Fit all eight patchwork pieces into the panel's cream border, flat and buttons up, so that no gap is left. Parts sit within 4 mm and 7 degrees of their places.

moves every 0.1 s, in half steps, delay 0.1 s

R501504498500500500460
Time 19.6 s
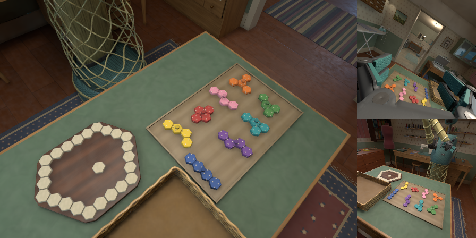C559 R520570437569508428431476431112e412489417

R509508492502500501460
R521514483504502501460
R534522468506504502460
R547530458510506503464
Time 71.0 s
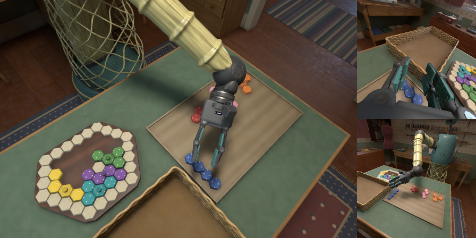C559 R527644306474552419405500531040e449559399

R506542495
R504530495
R505518496
hold
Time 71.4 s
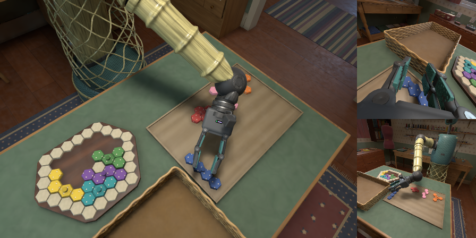C559 R527650306473552419405500532040e451564399

hold
R502504497
hold
hold
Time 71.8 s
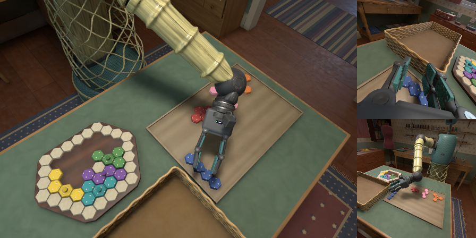C559 R527650306473552419405500532040e451564399

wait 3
R506504499
R509502502
hold
hold
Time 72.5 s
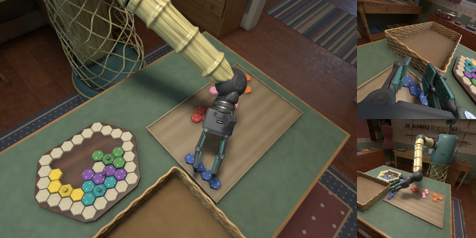C559 R528650306473552419405500532040e451564399

hold
R504518498
R504532501
R506536502
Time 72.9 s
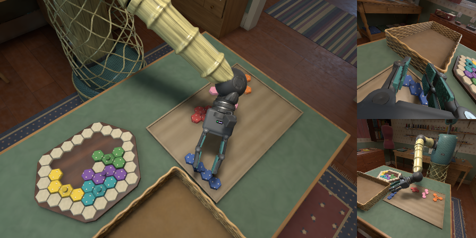C559 R528652307473552419405500532040e451565399

R506530499
R504522498
R502516497
hold
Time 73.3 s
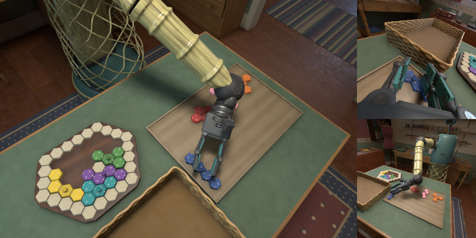C559 R528657307473552419405500532040e453570400

hold
R504502498500500500469
R504504498
hold
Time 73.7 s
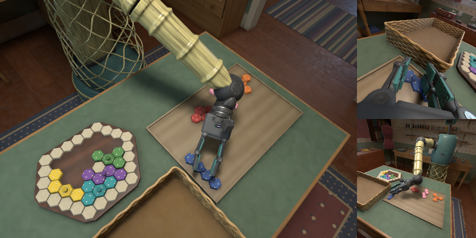C559 R528657307473552419405500532033e453570400

hold
hold
hold
R504504498500500500496
R504504498500500500504
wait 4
R502488497
R501470498
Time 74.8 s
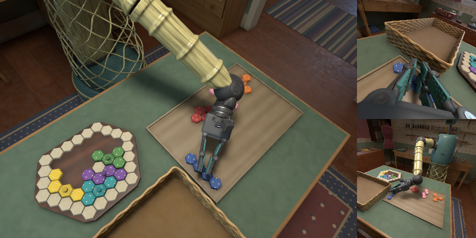C559 R528657307473552419405500532012e453570400

R494448501500496500500
R483436502502490501500e453388486
R464422505502482501500
R444422507502474501500
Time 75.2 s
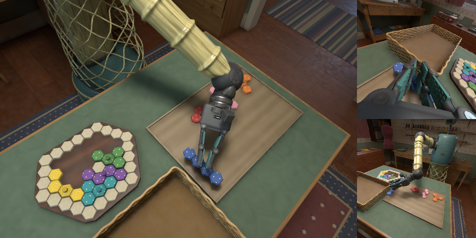C559 R526645307477551417404500526013e448558398

R429434511502466501500
R423448512502462501500
R422464513502462501500
R422472513503462500500
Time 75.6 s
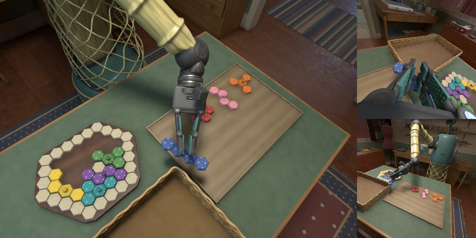C559 R510630310499551414400500501013e426532393

R422480513503462500500
R423486512502462501500
R423492512502460501500
R423496512500460500500
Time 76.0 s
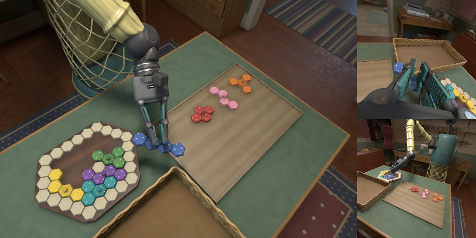C559 R491625313526552418405500470012e391518388

R423500512501460498500
R423504512500460500500e330502495
R423508512502460501500e329514502
R425510513502460501500e328528507
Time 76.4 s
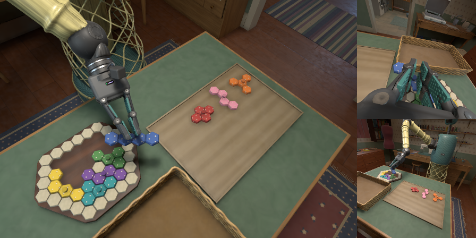C559 R476624316546551427415500447012e367519386

R423516512500460500500e329540512
R421520510500460500500e335550517
R424528510500460500500e342560522
R424534510500460500500
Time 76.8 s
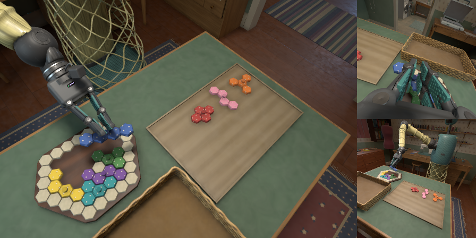C559 R459626319564552444434500425012e336527387

R424546510500460500500
R427556510502462501500
R441566508502468501500
R458568503500476500500
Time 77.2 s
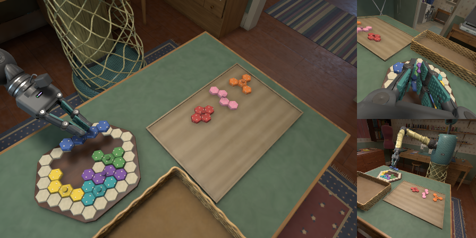C559 R443635322577552464457501410012e311543390

R477560500500486500500
R492546501499492502500
R502530501
R507518500
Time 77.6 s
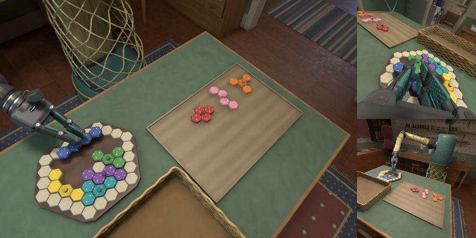C559 R437646322581552472467501406012e304555391

hold
hold
hold
hold
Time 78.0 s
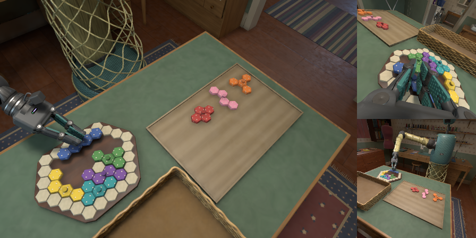C559 R437648322581552472467501406012e305555391

hold
R504502498
hold
hold
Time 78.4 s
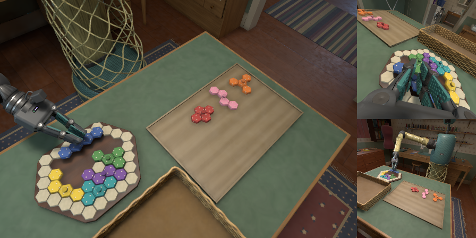C559 R437647323581552472467500406012e305555390

R500506493500500500490
R499510492
R495512491501500498500
R495516491
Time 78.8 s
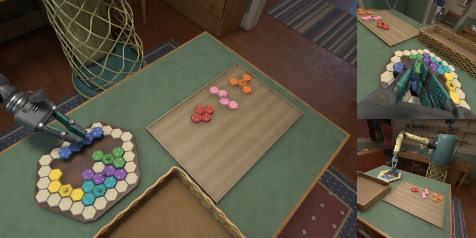C559 R437647323581552472467500406012e304556391

R498518493
R500518493
R502518491
R503516492
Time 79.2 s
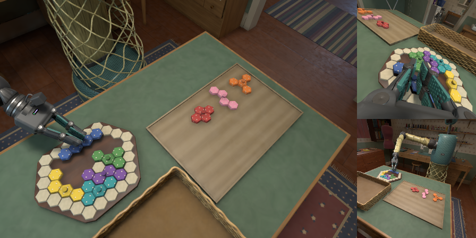C559 R436650322581552472467501406012e303560391

R504518495
R505516496
R505516496
R506514499
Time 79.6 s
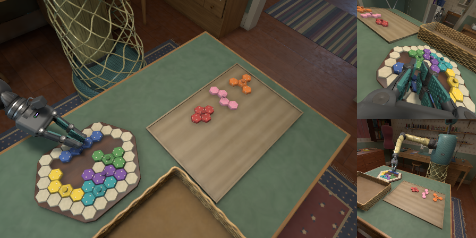C559 R436653322581552472467501406012e303563390

R506512502
R508512503
R507510500
R508508499
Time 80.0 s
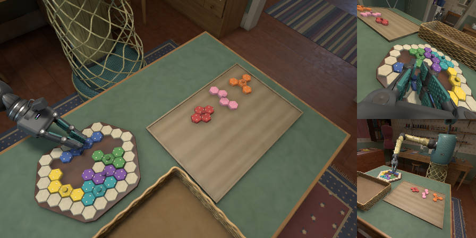C559 R436654322581551472467501406012e302564390

hold
hold
hold
R506506499502500501510
R506506499502500501507
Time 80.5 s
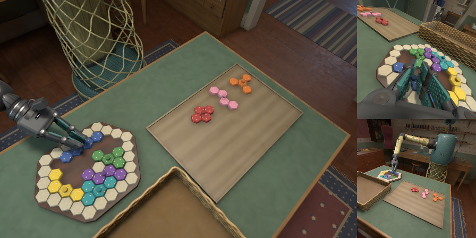C559 R436654322581551472467501406013e303564390

hold
hold
R505500496
R505490496
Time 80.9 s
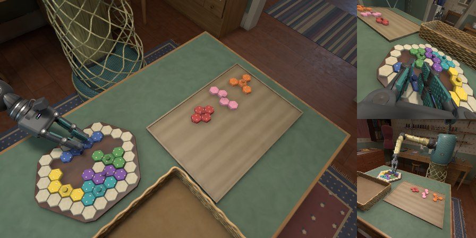C559 R436654323581552472467502406019e303563390

R508476499500500500520
R525464509
R546462523499504502500
R570468536499506502500
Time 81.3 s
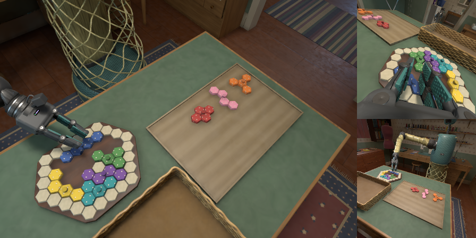C559 R438649323581551472467502406033e304559390

R587474547499508502500
R595480550500508500500
R595482550500508500500e544476486
R593488549500508500500e549476485
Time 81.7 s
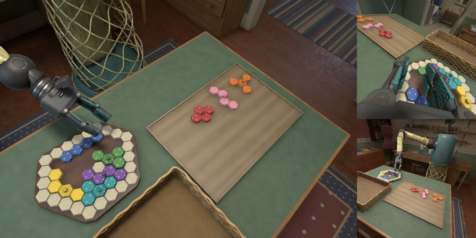C559 R454643333579552468462501408039e316550386

R593490549497508500500
R592496548500508500500
R592496545500508500500
R588500543500508500500
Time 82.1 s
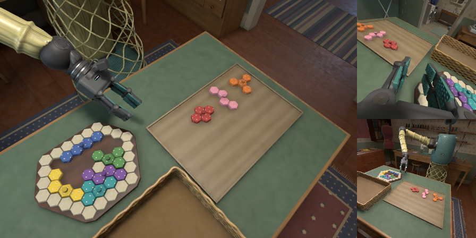C559 R478640346577552462456500410039e339543379

R586502543501508498500e577478491
R589504545501508498500e588474494
R597500551500508500500
R598500553499508502500
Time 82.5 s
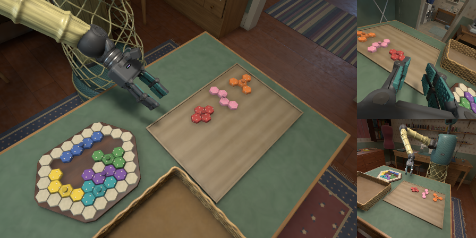C559 R494640354575552458451501413039e356540377

R597504551499508502500
R595506550500508500500
R593508546500508500500e601482517
R596508549500508500500e601482522
